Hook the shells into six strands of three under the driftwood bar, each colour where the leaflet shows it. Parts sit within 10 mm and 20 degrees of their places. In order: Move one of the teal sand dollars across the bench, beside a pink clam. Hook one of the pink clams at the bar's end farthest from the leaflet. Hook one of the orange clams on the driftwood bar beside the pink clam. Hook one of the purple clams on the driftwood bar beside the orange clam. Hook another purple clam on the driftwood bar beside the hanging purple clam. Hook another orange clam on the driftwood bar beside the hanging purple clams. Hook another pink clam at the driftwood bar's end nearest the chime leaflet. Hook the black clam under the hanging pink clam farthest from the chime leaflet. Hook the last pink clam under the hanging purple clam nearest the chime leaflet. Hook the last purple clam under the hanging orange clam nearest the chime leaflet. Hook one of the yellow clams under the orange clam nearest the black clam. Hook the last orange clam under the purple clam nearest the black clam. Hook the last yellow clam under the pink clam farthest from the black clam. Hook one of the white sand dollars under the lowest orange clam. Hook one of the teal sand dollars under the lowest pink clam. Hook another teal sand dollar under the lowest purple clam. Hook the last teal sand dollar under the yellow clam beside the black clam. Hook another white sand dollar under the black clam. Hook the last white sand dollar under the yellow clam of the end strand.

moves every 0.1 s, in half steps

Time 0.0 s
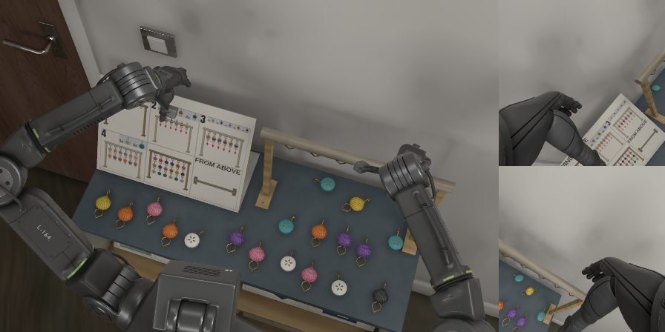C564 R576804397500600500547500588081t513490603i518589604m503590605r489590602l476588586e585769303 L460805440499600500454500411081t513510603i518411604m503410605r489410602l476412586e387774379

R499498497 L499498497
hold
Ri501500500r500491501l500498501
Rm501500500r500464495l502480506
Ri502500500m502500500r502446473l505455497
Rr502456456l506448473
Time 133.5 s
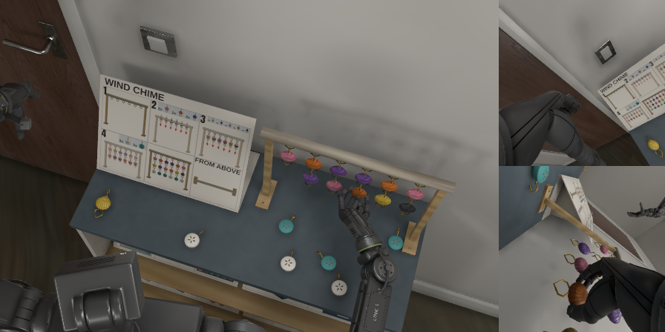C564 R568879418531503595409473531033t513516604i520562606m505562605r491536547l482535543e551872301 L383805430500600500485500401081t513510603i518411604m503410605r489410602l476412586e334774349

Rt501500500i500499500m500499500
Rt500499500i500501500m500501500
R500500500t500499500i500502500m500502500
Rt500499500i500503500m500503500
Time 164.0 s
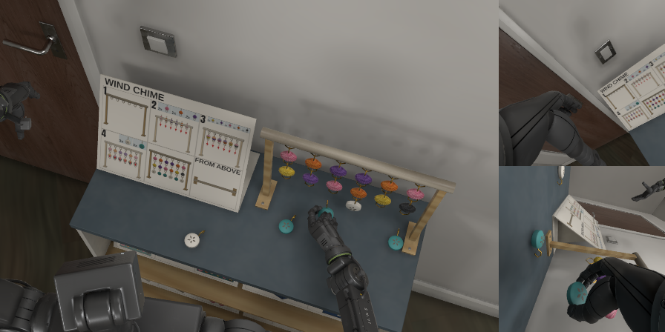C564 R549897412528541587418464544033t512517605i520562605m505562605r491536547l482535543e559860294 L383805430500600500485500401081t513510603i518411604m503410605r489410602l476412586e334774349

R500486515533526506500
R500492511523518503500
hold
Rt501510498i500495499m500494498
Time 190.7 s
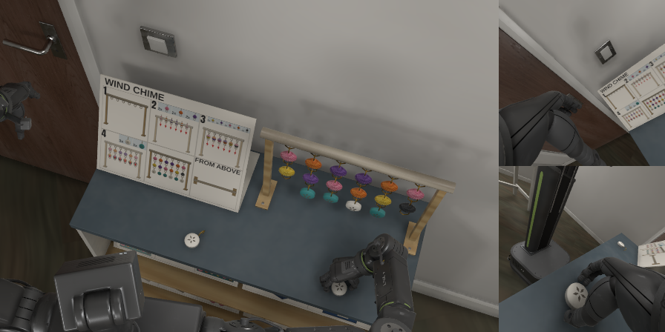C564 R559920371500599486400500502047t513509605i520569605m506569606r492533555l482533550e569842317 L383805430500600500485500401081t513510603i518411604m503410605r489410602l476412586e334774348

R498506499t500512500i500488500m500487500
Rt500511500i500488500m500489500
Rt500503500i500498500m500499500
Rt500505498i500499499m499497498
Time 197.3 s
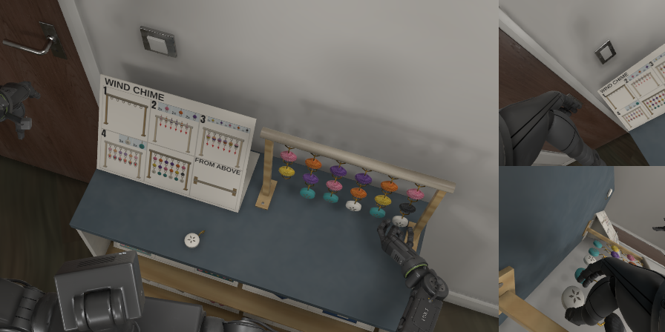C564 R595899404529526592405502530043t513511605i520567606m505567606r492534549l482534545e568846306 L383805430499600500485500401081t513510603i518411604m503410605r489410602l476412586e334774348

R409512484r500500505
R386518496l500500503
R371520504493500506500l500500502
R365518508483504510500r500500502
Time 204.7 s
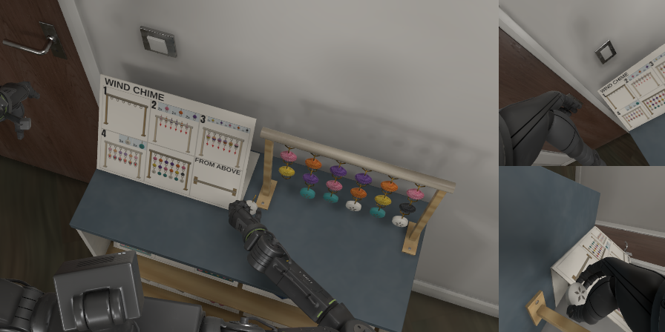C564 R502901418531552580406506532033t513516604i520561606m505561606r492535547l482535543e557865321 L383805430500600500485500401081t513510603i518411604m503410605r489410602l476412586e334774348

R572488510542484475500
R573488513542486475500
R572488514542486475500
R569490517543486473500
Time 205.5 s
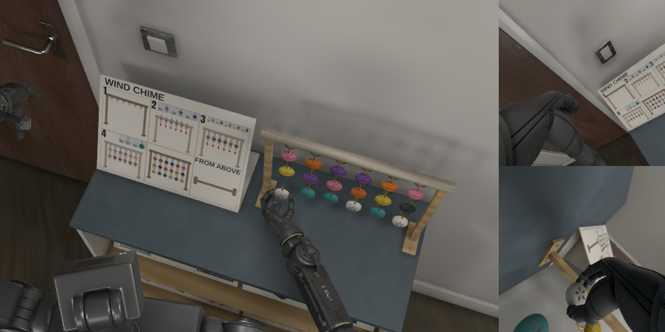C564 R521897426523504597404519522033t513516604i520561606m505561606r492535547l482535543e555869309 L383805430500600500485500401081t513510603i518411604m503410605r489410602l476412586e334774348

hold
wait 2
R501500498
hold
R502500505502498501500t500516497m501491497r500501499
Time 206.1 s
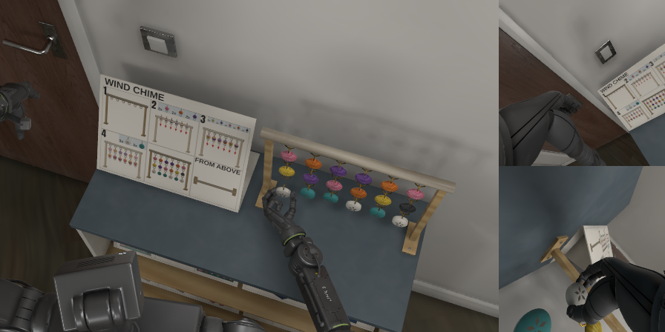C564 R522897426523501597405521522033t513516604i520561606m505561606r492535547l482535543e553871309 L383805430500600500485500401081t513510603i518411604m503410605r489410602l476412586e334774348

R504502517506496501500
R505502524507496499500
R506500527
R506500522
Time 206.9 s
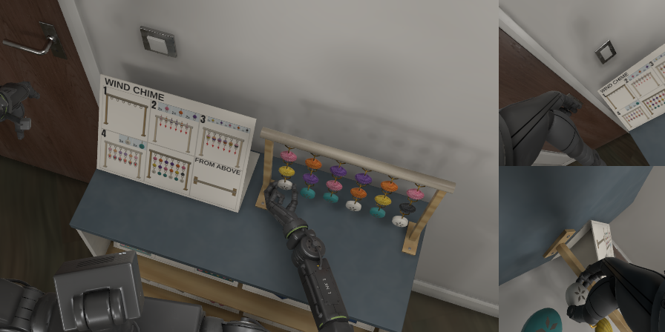C564 R524898432521497598404521521033t512515604i520560606m506561606r492536547l482535542e550873314 L383805430500600500485500401081t513510603i518411604m503410605r489410602l476412586e334774348

R501512503
R500510500
R501506498
hold
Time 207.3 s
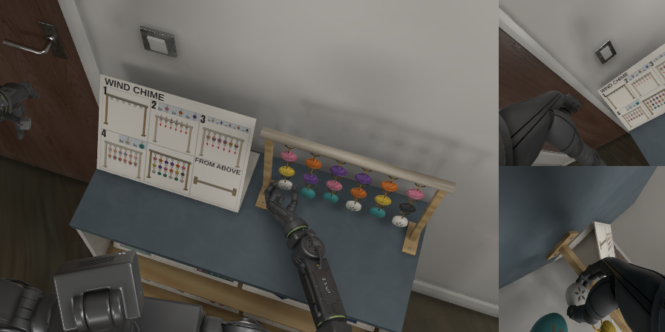C564 R524900433521497598404521521033t512515604i520560606m506561606r492536547l482535542e549874315 L383805430500600500485500401081t513510603i518411604m503410605r489410602l476412586e334774348

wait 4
R499498497
hold
hold
R499500497t501508499i500496499m500495499
Rt499500500i500499500m500499500
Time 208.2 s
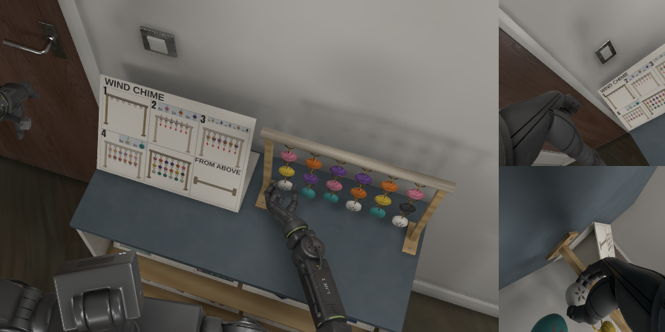C564 R524900433521497598404521521033t512515604i520560606m506561606r492536547l482535542e549874314 L383805430500600500485500401081t513510603i518411604m503410605r489410602l476412586e334774348

Rt500499500i500501500m500501500
Rt500499500i500502500m500502500
Rt500499500i500503500m500503500
R500500496t500498500i500503500m500503500
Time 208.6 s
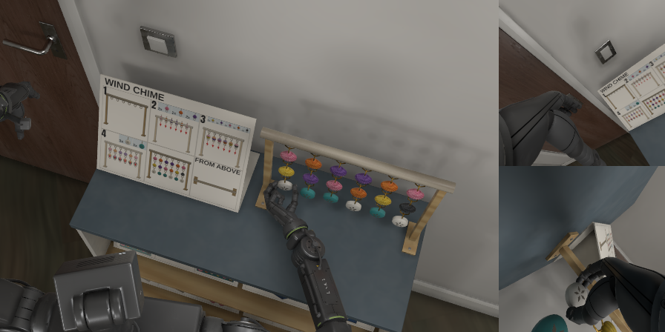C564 R524900433521497598404521521038t512513605i520563606m506563606r492536547l482535542e549875314 L383805430500600500485500401081t513510603i518411604m503410605r489410602l476412586e334774348

R495498482t500496500i500505500m500505500r500500502l500499503
R489498465t501499500m500504499r500499503
R486496448r500498506l501498505
R483494435r500499503l500500503
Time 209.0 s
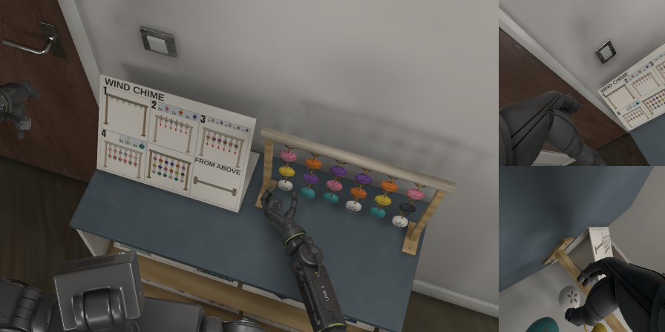C564 R522900427521498598404521521044t513511605i520567606m506568605r492534551l482534547e549875310 L383805430500600500485500401081t513510603i518411604m503410605r489410602l476412586e334774348

R478490420m499500500
R473484407r500500502l500500501
R471476398l500500501
R472470396l500500501
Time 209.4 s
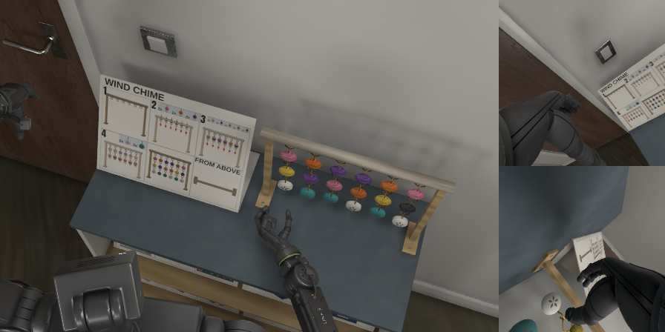C564 R518898414521498598404521521044t513511605i520567606m505568605r492534553l482534548e549873297 L383805430500600500485500401081t513510603i518411604m503410605r489410602l476412586e334774349

R472466400r500500502l500500501
R473464407
R479466423r500500502l501499502
R483472440l501499501
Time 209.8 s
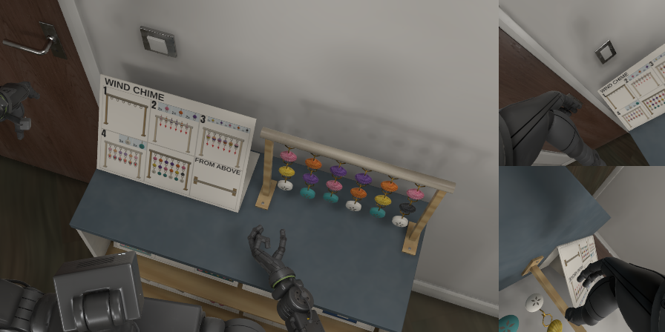C564 R514892397521498598404521521044t513511605i520567606m505568605r492534555l482533550e548868282 L383805430500600500485500401081t513510603i518411604m503410605r489410602l476412586e334774349

R490482463
hold
R499496493
hold
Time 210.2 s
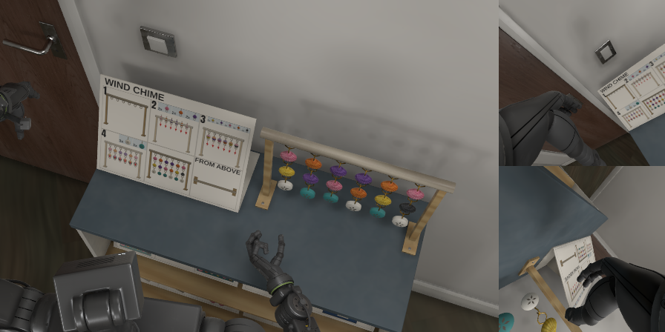C564 R513890394521498598405521521044t513511605i520567606m505568605r492534556l482533550e547867278 L383805430500600500485500401081t513510603i518411604m503410605r489410602l476412586e334774349

hold
hold
hold
hold
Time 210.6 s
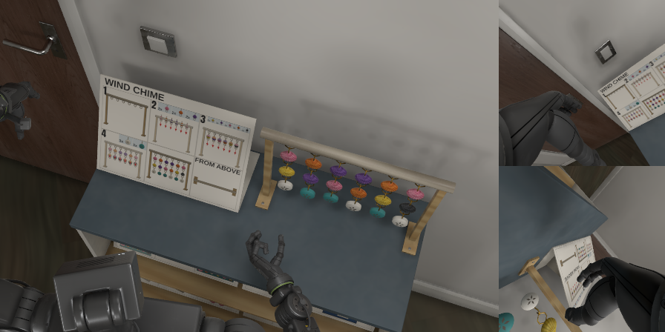C564 R513890394521497598405521521044t513511605i520567606m505568605r492534556l482533550e547867278 L383805430500600500485500401081t513510603i518411604m503410605r489410602l476412586e334774349

hold
hold
hold
hold
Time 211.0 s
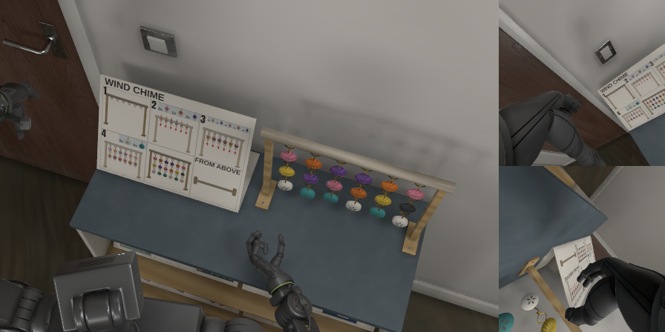C564 R513890394521497598405521521044t513511605i520567606m505568605r492534556l482533550e547867278 L383805430500600500485500401081t513510603i518411604m503410605r489410602l476412586e334774349

done
